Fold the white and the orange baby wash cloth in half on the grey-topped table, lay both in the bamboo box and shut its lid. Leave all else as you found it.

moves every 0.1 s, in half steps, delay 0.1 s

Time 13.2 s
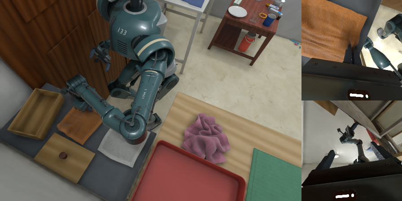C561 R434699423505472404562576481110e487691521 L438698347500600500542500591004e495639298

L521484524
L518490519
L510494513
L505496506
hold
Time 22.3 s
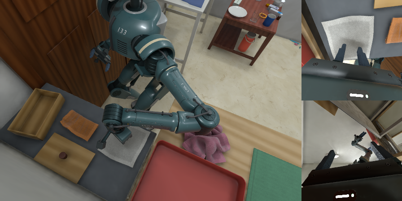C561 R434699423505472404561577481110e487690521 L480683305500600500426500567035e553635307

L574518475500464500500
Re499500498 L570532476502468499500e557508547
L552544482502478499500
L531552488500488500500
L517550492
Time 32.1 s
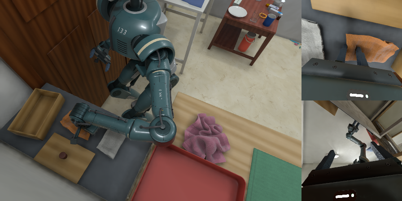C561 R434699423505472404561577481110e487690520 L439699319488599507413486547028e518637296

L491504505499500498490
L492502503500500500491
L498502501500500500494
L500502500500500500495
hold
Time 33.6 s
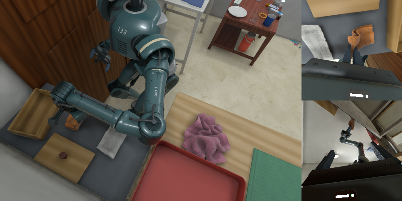C561 R434699423505472404561577481110e487690520 L435675327495600505432493573007e507630296

L470446592499538498500
L467450591500538500500
L459454588502538499500
L451462581503538500500
L441472574504538499500e420480544
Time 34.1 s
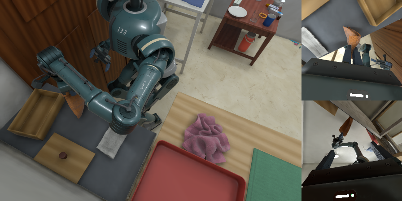C561 R434699423505472404561577481110e487690520 L426661350498600505461494592007e486621303

L433482567506540501500e423482550
L424490559506540501500
L421496554508538501500
L418500548508536501500
L418504544508536501500
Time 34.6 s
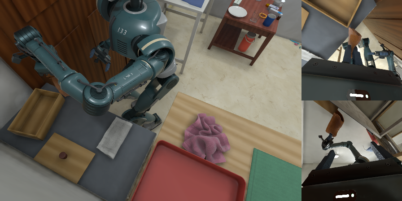C561 R434699423505472404562576481110e487690521 L408656367501599511495489599007e465618316

L428504538508532501500
L442504530507526502500
L462502519504516502500
L476502511503510500500
L488500504
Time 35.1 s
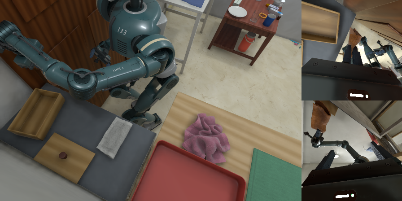C561 R434699423505472404562576481110e487690521 L391657376504599516520483596007e452620330

hold
L500500500
hold
hold
hold
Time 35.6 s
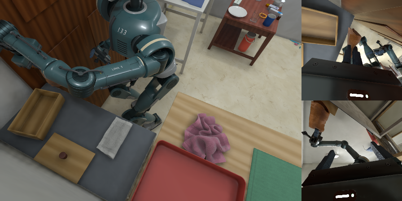C561 R434699423505472404562576481110e487690521 L389657377504598517522483596007e450620332

hold
hold
hold
hold
hold
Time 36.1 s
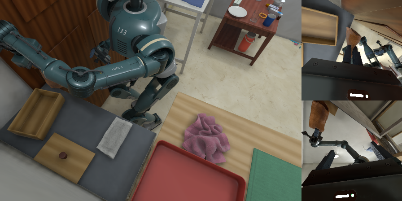C561 R434699423505472404561577481110e487690521 L389657377504598517522483596007e451620331

hold
hold
hold
hold
hold
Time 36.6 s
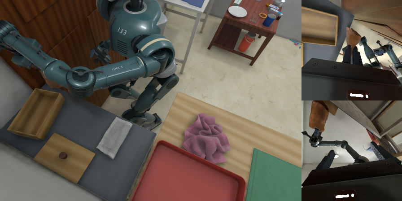C561 R434699423505472404561577481110e487690521 L389657377504598517522483596007e451620331

L498504494
L496510485501502502500
L493522472503500500500
L490530462504500499500
L486542450506500498500
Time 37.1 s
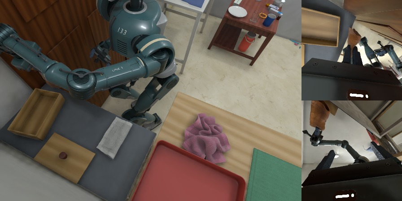C561 R434699423505472404561577481110e487690521 L389659374504598518522482596007e451622330

L483548439507500499500e511524479
L484554437507500499500
L483552439507500499500
L487554447
L488552451503498500500
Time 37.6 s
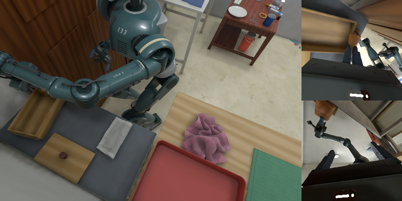C561 R434699423505472404561577481110e487690521 L385672359505597524522476595007e453629325

L491550459
L489552460
L490548462
L492542461497500500500
L491532459493500501500
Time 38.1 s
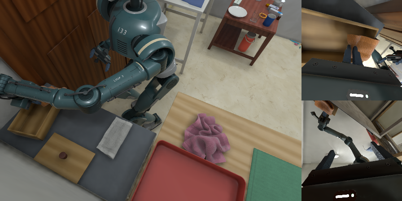C561 R434699423505472404561577481110e487690520 L382685348505597525521474594007e454636325

L491524459491500502500
L490516457490500503500
L490514455490500503500
L488510456490500503500
L490510457490500503500
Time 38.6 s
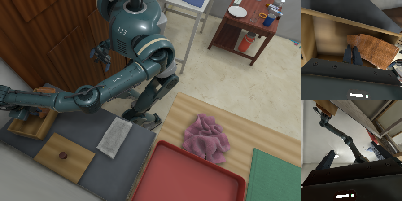C561 R434699423505472404561577481110e487690520 L379692336503598518521482596007e453638326

L490510457487500503500
L491510456487500503500
L493506465490500503500
L494504476494500502521
L496502488
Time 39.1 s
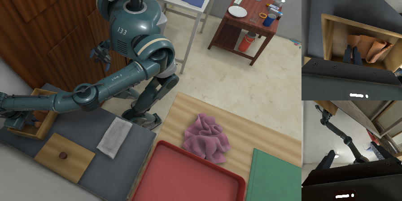C561 R434699423505472404562576481110e487690520 L377694325501600508521492597007e451638328

hold
hold
hold
hold
L499492496496500501500
L498482491491500502500
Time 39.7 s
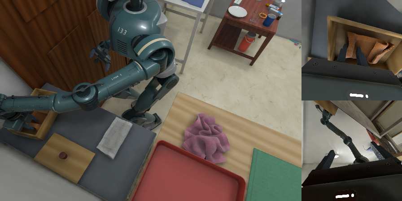C561 R434699423505472404561577481110e487690520 L377695324501600507521493597028e451638328

Re502500499 L497468487487500503500e502472496
L499462488486500501472
L503462508493500501500
L511472530502500499500
L514492545
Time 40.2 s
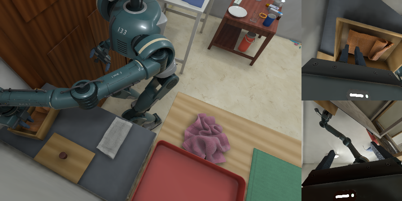C561 R434699423505472404562577481110e487690520 L376687323500600498521502598015e452632327

L514510550
L510524543
L507532528
L506538518
L504536518
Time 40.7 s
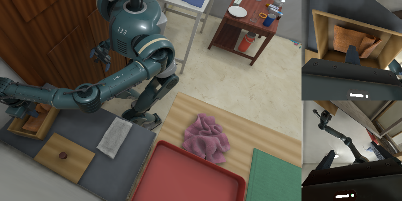C561 R434699423505472404561577481110e487690520 L379690333500600499521501598000e454634324

L506524531
L510512545
L512504554
L512502554e497494502
L512500554
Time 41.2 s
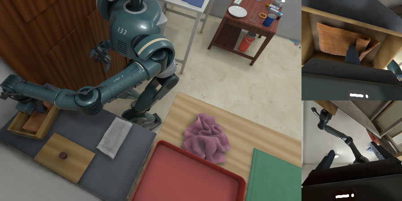C561 R434699423505472404561577481110e487690520 L382695342500600499521501598000e454637324

L511496553
L510482545
L509464534
L505448519
L502444509
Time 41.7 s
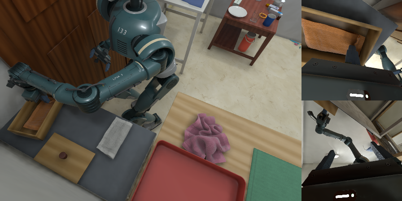C561 R434699423505472404562576481110e487690520 L384691355500600499521501598000e453634325

L500454503
L501472502
hold
hold
hold
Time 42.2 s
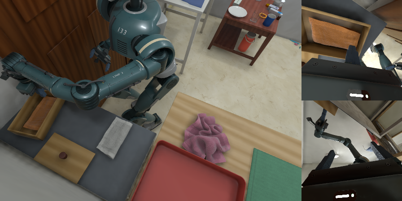C561 R434699423505472404561577481110e487690520 L385682356500600499521501598000e453630326

L500500500
hold
L503498498500500500540
L508496494500502500540
L521490484500502500540
L535484473500504500538e531486465
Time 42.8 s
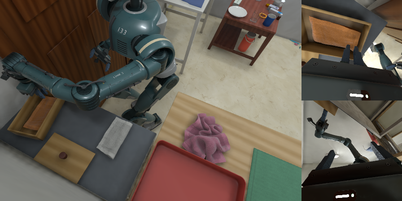C561 R434699423505472404562576481110e487690520 L386681355500600499522500597017e454630325

L550480461500504500500
L565478450500506500500
L577482440500508500500
L584492435500508500500
L587500432497508500500e591500442
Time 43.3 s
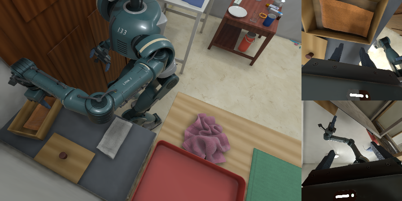C561 R434699423505472404561577481110e487690520 L402676343499600499527501596050e467628312

L588508431497508500500e596500448
L588510431496510501500
L588510431496510501500
L588510431497508500500
L588510431497508500500
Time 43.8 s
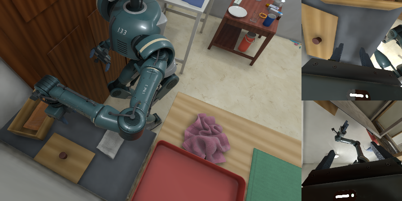C561 R434699423505472404561577481110e487690520 L425678325498600496535504594050e493629299

L588512431496508501500
L588512431496508501500
L584514435499508498500
L579520439504508495500
L571528442509506493500
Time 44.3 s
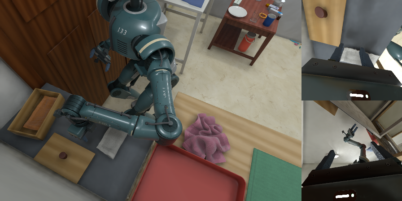C561 R434699423505472404561577481110e487690520 L448681307497600494542506591050e521633296

L562540446518506491500
L548544458523504490500
L537544469520502490500
L522540480514502492500
L511540489506502495500
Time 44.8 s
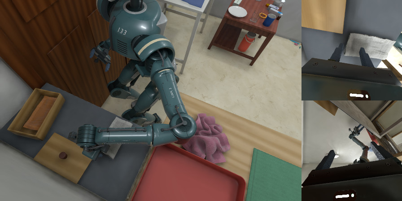C561 R434699423505472404561577481110e487690520 L462692296505599510545489588050e534636298

L504536495
L502528499500500500500e498496497
L500518500
hold
hold
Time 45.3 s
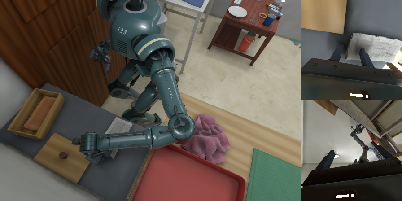C561 R434699423505472404561577481110e487690520 L463699295506599512546486588050e534636298

hold
L501500504
L505500509500500500489
L507502512
L507502512500500500482
L506502511
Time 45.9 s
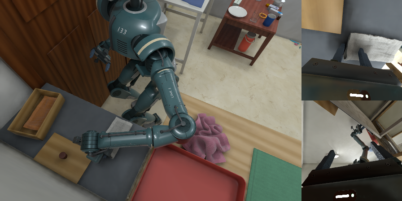C561 R434699423505472404561577481110e487690520 L463699297506599512546486588039e534636299

L506502511500500500490
L506502511500500500490
L505502509500500500490
L505502506502500499491
L502502503500500500494
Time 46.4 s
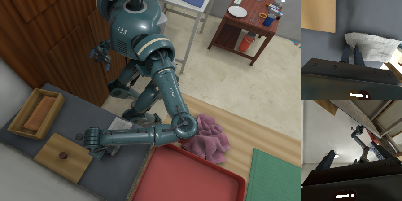C561 R434699423505472404561577481110e487690520 L465699300506599512546486588012e536636299

L501502502500500500495
hold
L500494500
L501484502497498500500
L501466502496496501500
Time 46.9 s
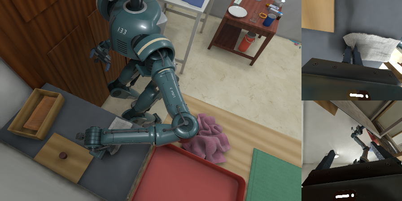C561 R434699423505472404561577481110e487690520 L465698300506599513546486588007e536636299

L500448503497496502500
L498430507495496504500
L497420515494494502500
L489422534494492502500
L479430557496492501500
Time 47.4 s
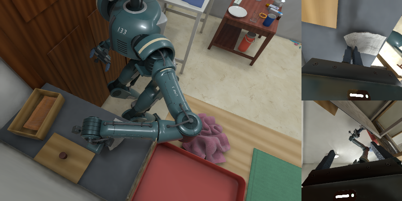C561 R434699423505472404561577481110e487690520 L465684302504600508543491590007e538634300

L471444576498494501500
L465454588498494501500
L464460594e437474491
L463460595500494500500
L464460594500494500500
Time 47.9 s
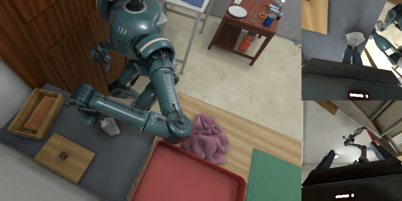C561 R434699423505472404561577481110e487690520 L457669321502600506538494592007e526630297

L461462596500494500500
L457466592500494500500
L449468588501494502500
L437472582503494500500e402464523
L428478577504492499500
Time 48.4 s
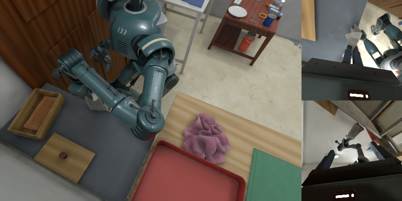C561 R434699423505472404562576481110e487690520 L446659346502600505533495594007e503622298

L416486568504492499500
L410494557504494499500
L404498547506494501500
L399502543507494499500
L400504540507494499500e425496553
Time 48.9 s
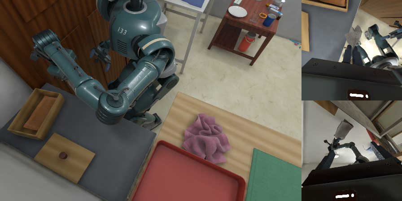C561 R434699423505472404561576481110e487690520 L424656363503600509527491596007e477616308

L401504539507494499500e429496558
L404502537506494501500e433500560
L409504533506494501500e438504561
L424504526e452502555
L440502521503496500500
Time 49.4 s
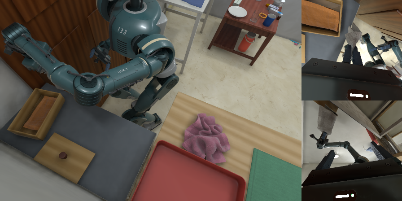C561 R434699423505472404561577481110e487690520 L398657373504599515522485596007e458616324

L460500514503498500500
L475500507503498500500
L487500503
hold
L500500500
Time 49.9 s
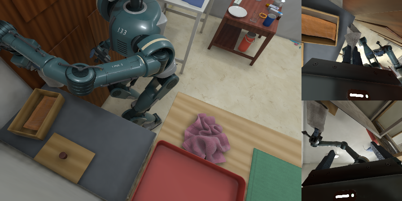C561 R434699423505472404562576481110e487690520 L388657376504598517520483596007e451617332

hold
hold
hold
hold
hold
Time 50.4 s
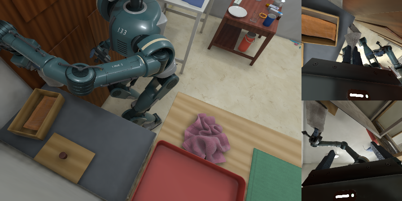C561 R434699423505472404562576481110e487690520 L388657377504599517521483596007e451617332

hold
hold
hold
hold
hold
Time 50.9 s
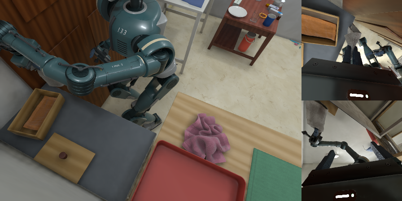C561 R434699423505472404561577481110e487690520 L388657377504599517521483596007e451617332

hold
hold
L499504493
L497512487503500500500
L496524472504500499500
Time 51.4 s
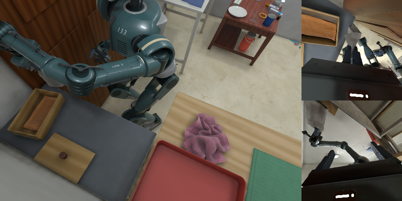C561 R434699423505472404561577481110e487690520 L388658376504598517521483596007e451617332

L494532459506500498500
L490544445506500498500
L488550436507500499500
L488554433507500499500
L490552435507498499500
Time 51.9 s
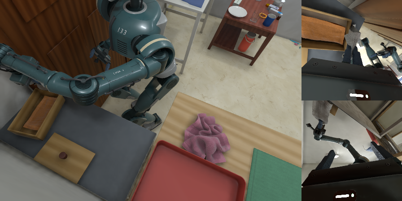C561 R434699423505472404561577481110e487690520 L386668363505597523521477595007e454624326

L488548439
L489544440502500499500e499516496
L487540441
L487534444
L489528447498500501500
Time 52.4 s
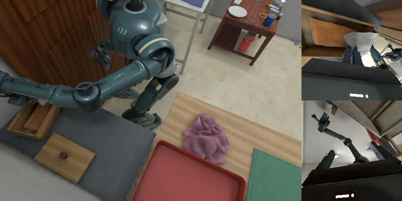C561 R434699423505472404561577481110e487690520 L383680346505597525520474594007e455630324

L490518452494500502500
L489514450491500502500
L488512451491500502500
L488516451491498502500
L490518455490498503500
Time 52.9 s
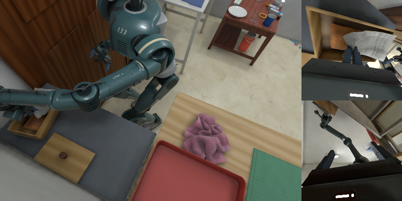C561 R434699423505472404561577481110e487690520 L380685333504598520521480596007e453632325

L491524459485500504500
L493528465484500502500
L495526474487500503500
L495518481490500503521
hold
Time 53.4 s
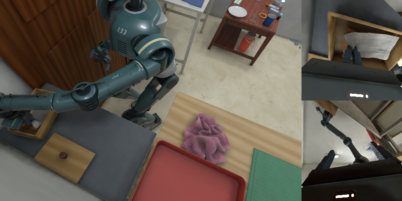C561 R434699423505472404562576481110e487690520 L378691324502600509521491597007e452634327

hold
hold
L500500500
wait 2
L499492496496500501500
L498482491491500502500
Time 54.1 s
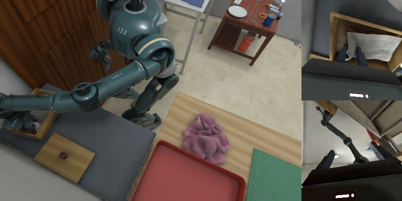C561 R434699423505472404561577481110e487690520 L378692323501600507521493598028e452635326

L497468487485500504500
L496456485482500504500
L498442491487500503500e503460500
L502434499493498501517
L516444495500486500500
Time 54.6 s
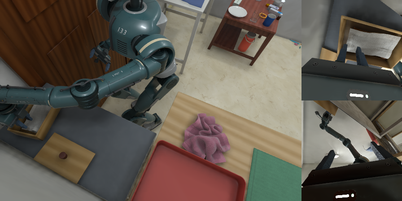C561 R434699423505472404562576481110e487690520 L378681321499600495521505598030e453629326

L530462487504472499500
L538484478506464501500
L539496475504462502500
L540504474503460500500
L541504471503460500500
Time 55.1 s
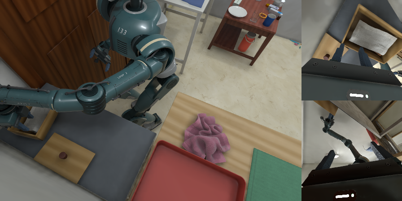C561 R434699423505472404561577481110e487690520 L386674316499600497493503600045e460624318

L541506471503460500500e540496466
L541506471503460500500
L542508470502460499500
L544510468502460499500
L544512466502460499500
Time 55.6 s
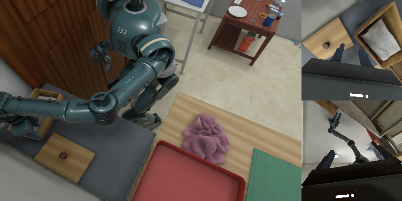C561 R434699423505472404561577481110e487690520 L397676308500600499458501591045e471624310

L544514466503460500500
L545516463500460500500
L545518463500460500500
L543520461500460500500e545506480
L545522460500460500500e542500482
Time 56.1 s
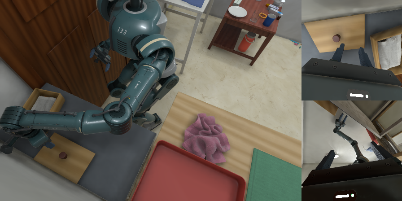C561 R434699423505472404561577481110e487690520 L409680299500600500428500569045e483626303

L543520461500462500500e543504484
L539518465500466500500
L529514472500474500500
L519508482500484500500
L509504493
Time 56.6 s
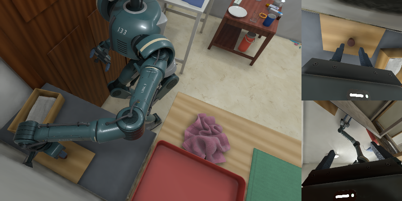C561 R434699423505472404561577481110e487690520 L419684290500600500410500544045e493628299

L502502499500498500500
L500500500
hold
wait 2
L498506501
L497516500
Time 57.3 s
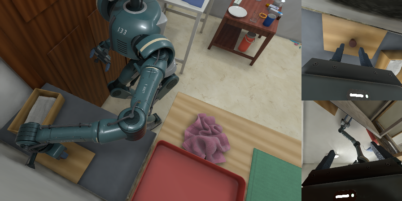C561 R434699423505472404561577481110e487690520 L419685290500600500410500543045e494628299

L497528500
L496536498
L497538500
L500538500
L500528500
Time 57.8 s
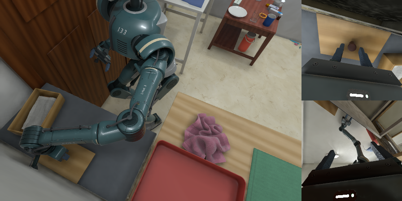C561 R434699423505472404561577481110e487690520 L419692289500600500410500543045e493631299

L500520500
L498510501
hold
L500500500
L500500500502498499460
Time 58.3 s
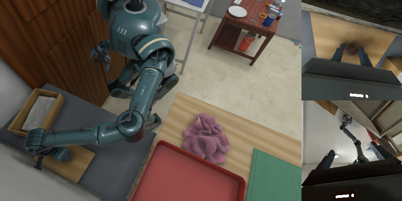C561 R434699423505472404561577481110e487690520 L419696290500600500410500543045e493633299

L500500500502498499460
L500500500500500500461
hold
hold
hold
